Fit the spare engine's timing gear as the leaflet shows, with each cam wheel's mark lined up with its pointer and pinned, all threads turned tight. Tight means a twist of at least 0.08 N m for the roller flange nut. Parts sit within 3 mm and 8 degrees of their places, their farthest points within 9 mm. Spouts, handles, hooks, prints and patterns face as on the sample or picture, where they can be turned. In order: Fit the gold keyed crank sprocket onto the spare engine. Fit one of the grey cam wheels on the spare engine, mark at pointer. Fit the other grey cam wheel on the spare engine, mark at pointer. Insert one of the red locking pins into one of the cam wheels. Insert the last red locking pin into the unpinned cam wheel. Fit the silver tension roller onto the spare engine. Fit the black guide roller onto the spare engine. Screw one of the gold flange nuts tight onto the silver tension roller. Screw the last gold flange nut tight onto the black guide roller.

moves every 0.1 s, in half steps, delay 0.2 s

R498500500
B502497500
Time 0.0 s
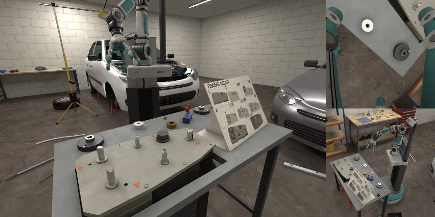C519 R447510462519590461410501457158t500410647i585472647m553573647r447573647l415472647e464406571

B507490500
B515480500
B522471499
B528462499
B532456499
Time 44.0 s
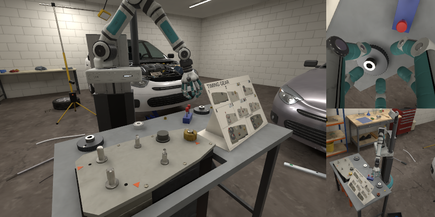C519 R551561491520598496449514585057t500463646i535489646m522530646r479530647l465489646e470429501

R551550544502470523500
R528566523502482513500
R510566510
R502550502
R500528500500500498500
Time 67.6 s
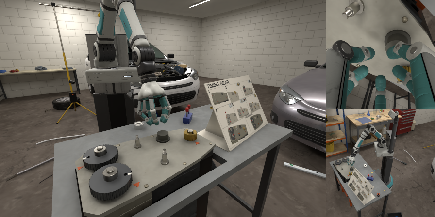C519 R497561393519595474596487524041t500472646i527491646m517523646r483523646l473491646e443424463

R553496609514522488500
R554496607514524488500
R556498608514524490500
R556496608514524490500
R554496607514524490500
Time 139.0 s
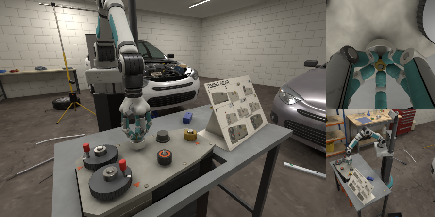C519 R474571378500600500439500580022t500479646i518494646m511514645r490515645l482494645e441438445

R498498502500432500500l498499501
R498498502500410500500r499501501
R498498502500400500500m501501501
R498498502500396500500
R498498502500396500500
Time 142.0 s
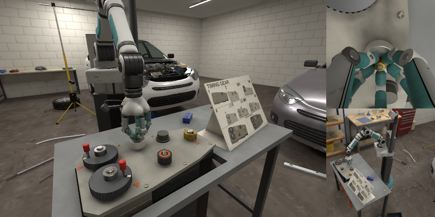C519 R474571378500600500555500584017t500483646i516495647m510513647r491513647l484495647e441438445

Rt500503497i493502496m496495496r504493495l508503496
Rt500506495i489504493m493491493r507489492l513504493
R498498502500502500500t500507495i489504493m493490493r508489492l513504493
R498496502500520500500i489504494m493491494l513505493
R498496502500546500500
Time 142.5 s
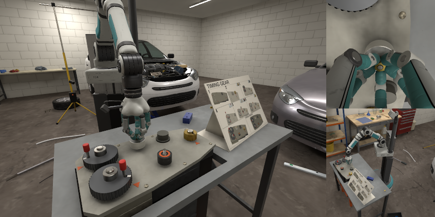C519 R474571378500600500555499584012t500485646i513496646m508510646r492511646l485495646e440438445

R498496502500574500500i489504494r506489493
R498496502500594500500l513504493
R498496502500604502500t500507496i488504492m492490493r507487492l515504492
R498496502500606502500t500509495i486505491m490489491r508486491l516505490
R498496502500606500500t500510495i484506490m489487490r509484490l518505489
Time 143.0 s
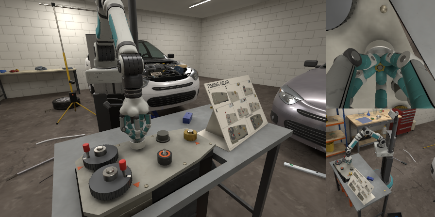C519 R475571378500600500589499546012t500485645i513496646m508510646r493512646l485495646e440438445

R498496502500606500500r509484489
R497496504500606500500
R497496504500606500500l518506489
R495496503500606500500
R495496503500606500500
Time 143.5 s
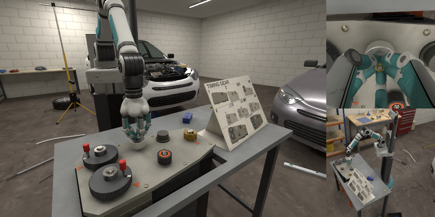C519 R475571378500600500587500451011t500486645i512496646m508510646r493512646l486495646e441439445

R495496503500606500500
R497496504500608500500
R497496504500608500500
R497496504500606500500m489488490r508483489
R497496504500606500500
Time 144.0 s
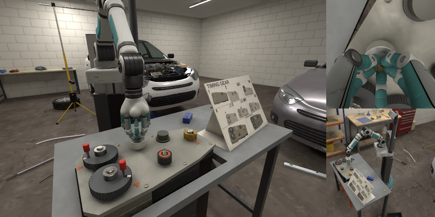C519 R475571378500600500497500400011t500486645i512496646m508510646r493512646l486495646e441439445

R497496504500606500500
R497496506500606500500
R497496506500606498500
R497496504500606498500
R497496504500606500500
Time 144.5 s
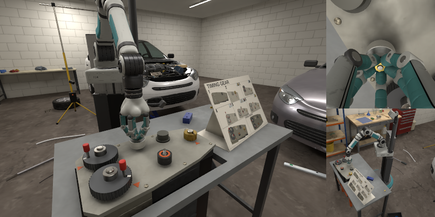C519 R474571378500600500415500448011t500486645i512496646m508510646r493512646l486495646e441438445

R497496504500606500500
R499496504500606500500
R499496504500606500500t500508495i485505491m490489491r507485490l517505490
R499496504500594500500t500504498i493502496m495495496r503493496l508503496
R499496504500574500500t500499500i500501500m500501500r500501500l500501500
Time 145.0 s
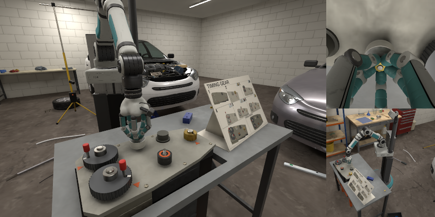C519 R474571378500600500410500543011t500486646i512496646m508510646r493511646l486495646e441439445

R499496504500546500500i501500500l499500500
R499496504500520500500m500501500r499500500
Rt500499499i500500499r499500499l499499499
R498498502t500498499i501500499m500501499r498501499l498499499
Rt500495500i505499499m503505499r496505500l496498500
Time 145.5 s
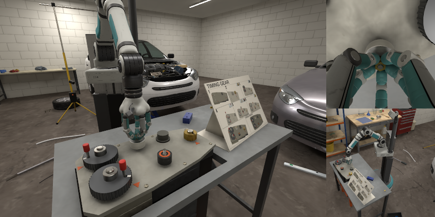C519 R474571378500600500439500580015t500484646i515495647m510512647r492513647l484495647e441438445

Ri506499499m504506499r496504500
R498498502500498500500t500497501i505499500m503505500
R498498502500480500500m501503501l498500500
R498498502500456500500
R498498502500430500500i500500501
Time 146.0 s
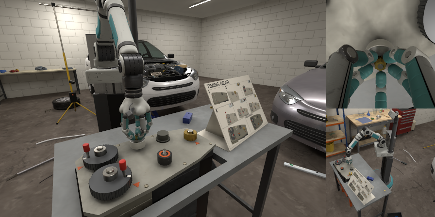C519 R474571378500600500439500579025t500479646i520494646m513516645r488517646l481493647e441438445

R498498502500408498500
R498498502500398498500
R498498502500394500500
R498496502500394500500
R500496502500394500500
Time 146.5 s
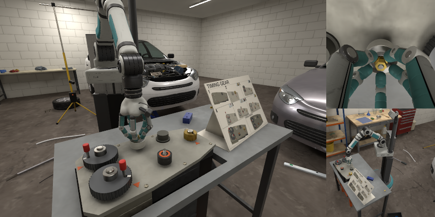C519 R474571378500600500401500513027t500479646i520493647m513518646r488517646l479493646e441439445

R498498502500394500500
R498498502500394500500
R498498502500394498500
R498498502500394498500
R498498502500394500500
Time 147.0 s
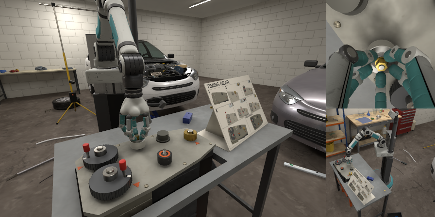C519 R474571379499600500428500431027t500479646i520494647m513518646r488517646l479493646e441438445

R498498502500394500500
R498498502500394500500
R498498502500394500500
R498498502500394500500
R498498502500394500500
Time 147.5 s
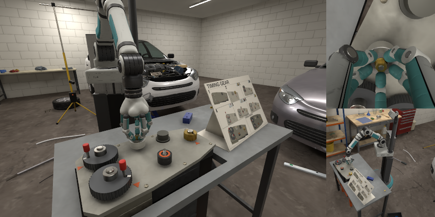C519 R474571378500600500519500402027t500479646i520494647m513518646r488517646l479493646e441438445

R498498502500394500500
R498498502500394500500
R500498502500394500500
R500496502500394500500
R498496502500394500500
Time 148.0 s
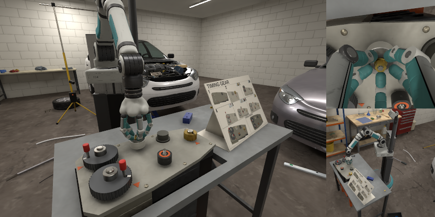C519 R474571378500600500596500471027t500479646i520494647m513518646r488517646l479493646e441439445

R498498502500394498500
R498498502500394498500i499500500
R498498502500404500500t500503500i496501500m498497500r501498500l503501500
R498498502498422500500t500504500i495502500m498496500r502497500l504501500
R498498502498452500500t500504500i495502499m497496500l504501500
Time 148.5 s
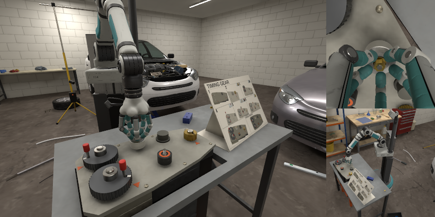C519 R474571379500600500577500564027t500479646i520494647m513518646r488517646l479493646e441438445

R498498502500480500500t500505500i495502499m497496500r502497500l505501500
R498498502t500504500i496501500m497496500r502497500l505502500
Rt500504500r502497500
Rt500502499i497501498m498497498r501498499l503501498
R498498502500516500500t500506496i490503494m494492494r505492495l510503494
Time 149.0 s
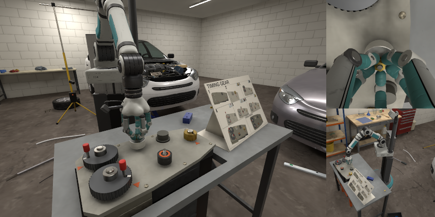C519 R474571378500600500555500584016t500485647i514496647m509512647r490514646l485495647e441438445

R498498502500540500500t500511493i484505489m490487490r509487490l516505489
R498498502500568500500t500512493i484506489m490487490r509487490l517505489
R498496502500592500500
R498496502500602500500
R498496502500606500500t500510494r510487491
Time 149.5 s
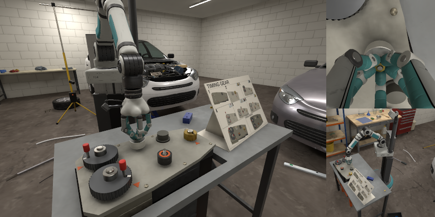C519 R474571378500600500582500558012t500486646i512496645m508511646r491512645l486495646e441439445

R498496502500606500500
R498496502500606500500
R498496502500606500500
R498496502500606500500
R498496502500606500500
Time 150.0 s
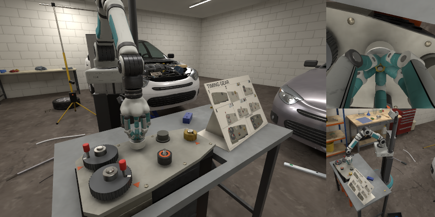C519 R475571378500600500593500464012t500487645i512496645m509511646r491512646l486496646e441439445

R498496502500608500500
R498496502500608500500
R495496503500606500500m489488490
R495496503500606500500
R495496503500606500500
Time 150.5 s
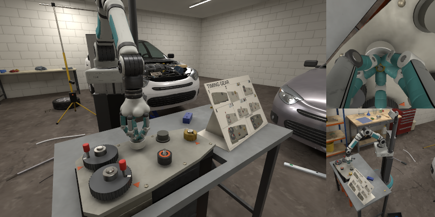C519 R475571378500600500530500405012t500487645i512496645m509511646r491512646l486496646e441439445

R495496503500606500500
R497496504500606500500
R497496504500606500500
R497496504500606500500m488489490r509487490l516504490
R497496504500606500500
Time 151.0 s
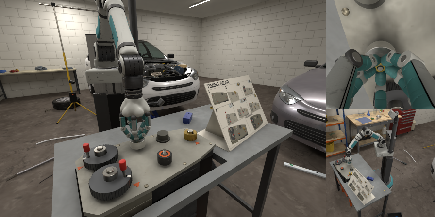C519 R475572378500600500429500429012t500487645i513496645m509511646r491512646l486496646e441439445

R497496506500606500500
R497496506500608500500
R497496506500608500500
R497496504500606500500
R497496504500596500500t500505498i492503496m494494496r505494496l508503496
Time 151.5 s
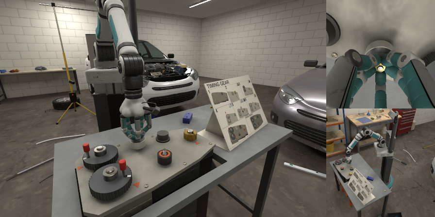C519 R474572378500600500402500521012t500487645i513496645m508511646r491512645l487495646e441439445

R499496504500578500500t500501500i500501500m500500501r501500500l500501500
R499496504500552500500t500499500i501500500m500501500r500501500l499500500
R499496504500524500500m500501499
Rt500499499i500500499m500501499r499500499l500499499
Ri500500499r499501499l499499499
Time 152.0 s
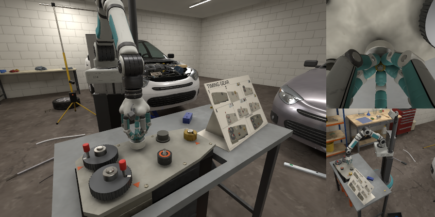C519 R474571378500600500437500578015t500485646i514495646m510512647r491513646l485495646e441439445

Rt500496499i503500499m502503499r497503500l496499500
hold
Rt500498500r499501501
R498498502500486500500
R498498502500462498500t500499501i502499500m501501501r500500501
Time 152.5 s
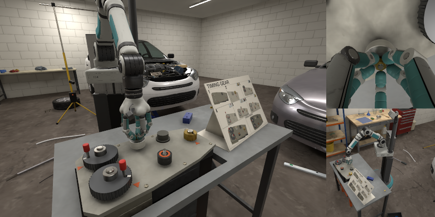C519 R475571378500600500439500579021t500481645i517495646m511514645r489515645l483494646e441439445

R498498502500436498500t500498501i502499501m501501501r499501500l499500500
R498498502500414500500m500502501r499501501l498500501
R498498502500402500500i501499501m500501501
R498498502500396500500r499501501
R498498502500396500500
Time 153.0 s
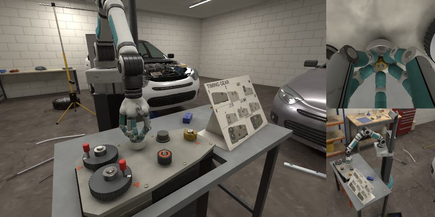C519 R474571379500600500411500545025t500480646i520494646m512516646r488516646l481494646e441439445

R498498502500396500500
R498498502500396498500
R498498502500396498500
R498496502500396500500
R498496502500396500500
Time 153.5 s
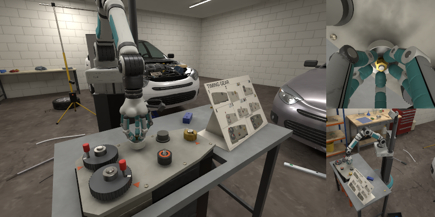C519 R474571379500600500417500444026t500479646i520494646m512517647r488517647l480494647e441439445

R498498502500396500500
R498498500500396500500
R498498502500396500500
R498498502500396498500
R498498502500396498500
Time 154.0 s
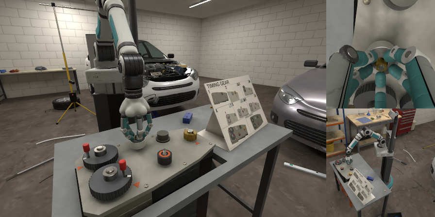C519 R474571378500600500490500400026t500479646i520493646m512517647r488517647l480494647e441439445

R498498502500396500500
R498498502500396500500
R498498502500396500500
R498498502500396500500
R498498502500396500500
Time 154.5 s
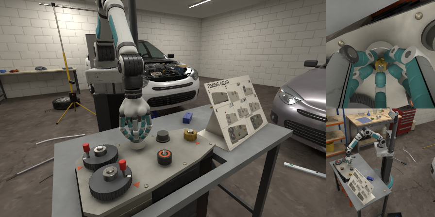C519 R474571378500600500577500436026t500479646i520493646m512517647r488517647l480494647e441439445

R500498502500396500500
R498498502498396500500
R498498502498396500500
R498496502500406500500t500502500i497501500m498497500r502497500l503501500
R498496502500422500500t500506500i496501500m497496500r503495500l505501500
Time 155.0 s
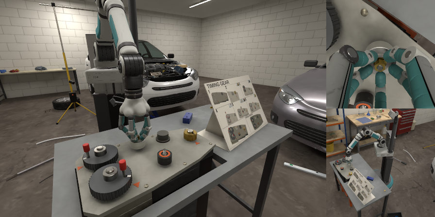C519 R474571378500600500596500527026t500479646i520493646m512517647r488517647l480494647e441439445

R498498502500446500500t500504500i495502500m497496500r503495500
R498498502500474500500t500504500i495502500m497495499r504495499l505501499
Rt500501500i495502500m497495500r503496499l505502500
Ri499500499m499499499r501499499l501501499
Rt500506496i491503494m495493494r506492494l509503494
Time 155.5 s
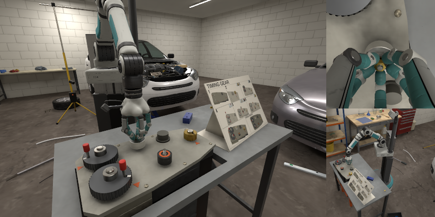C519 R474571378500600500563500578016t500483647i516495647m510513647r490513647l484495647e441439445

R498498502500512500500t500512493i485505489m491487489r510486489l516505489
R498498502500534500500t500512493i483505490m490486490r511485489l517505489
R498496502500560500500i485504491m491488491
R498496502500584498500l516504491
R498496502500600498500t500512493i484505490m490488491l517504490
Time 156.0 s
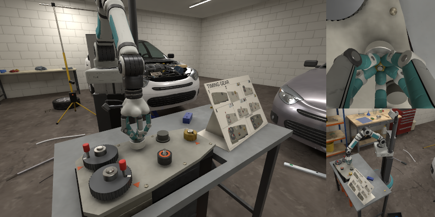C519 R474572378500600500580500560011t500485646i513496645m508510645r493511646l486496645e441439445

R498496502500604500500t500514492i482505489m488486489r510483488l520504488
R498496502500604500500t500516491i480506487m487484487r512481486l522504486
R497496504500606500500t500516490i479506485m486483486r512480484l523504485
R497496504500606500500
R497496504500606500500
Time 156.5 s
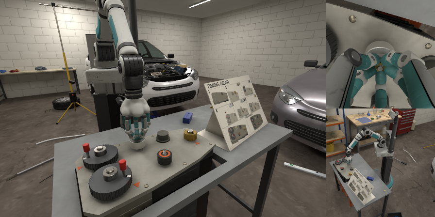C519 R475572378500600500595500469011t500485646i513496645m508510645r493511646l486497645e441439445

R495496503500606500500
R495496503500606500500
R497496504500606500500
R497496504500604500500
R497496504500604500500t500516490i479505486r512479484l523503485
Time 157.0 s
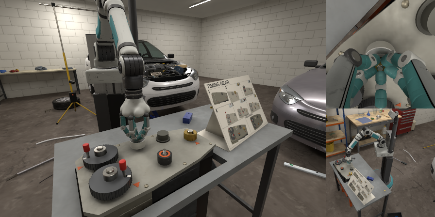C519 R475572378500600500526500404011t500485645i513497645m508510645r493511646l487497645e441439445

R497496504500606498500
R497496504500606498500
R497496504500606500500
R497496506500606500500
R497496506500606500500
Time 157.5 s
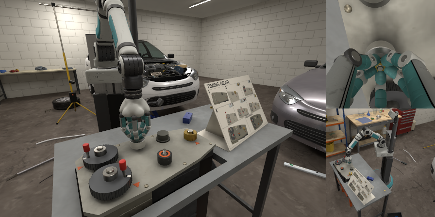C519 R474572378500600500434500424011t500485645i513496645m508510645r493510646l487496645e441439445

R497496504500604500500
R499496504500604500500r511480485l523503485
R499496504500600500500
R499496504500586500500
R499496504500574500500
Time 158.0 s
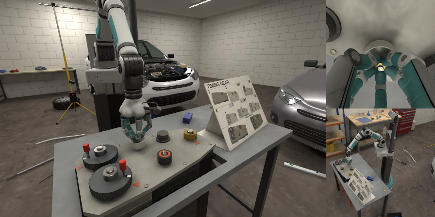C519 R474572378500600500400500502011t500485646i513496645m508510645r493510646l487496645e441439445

R499496504500570498500i480509485m484487486r508478485l524499484
R500496502500570498500m483488487r506478486l525496485
R500496502500570500500t500517489i481512486m482489487r505478486l525495485
R500496502500558500500
R500496502500530500500i482514486m481491488r504477486l526493484
